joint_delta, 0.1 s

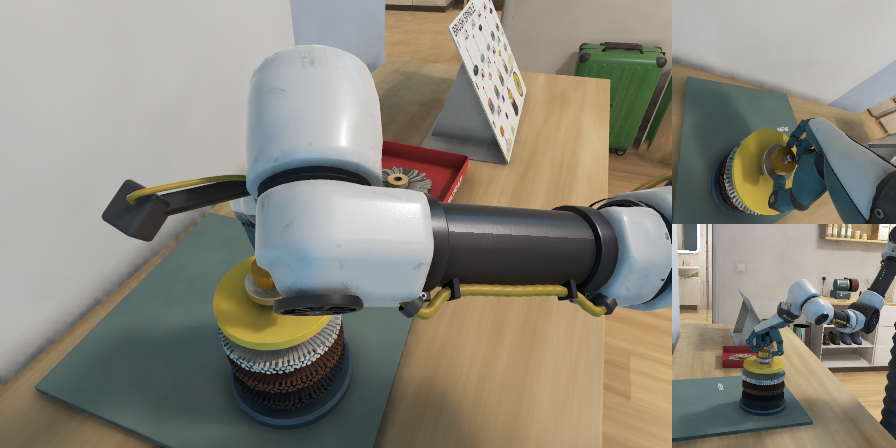R joints 28 10 78 -27 -94 68, 518 -402 950, 0 0 -100, 24 -97 0, 27, tips 16 18 107, 17 75 108, 6 44 67, -10 41 59, -22 41 54. Torso joints 435. Base. Camera 513 -91 1250, -15 -77 -62, -97 24 -6

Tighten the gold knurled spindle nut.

R429558614657597259499t500500500i500500500m500500506r500500504l500500502 B500500500
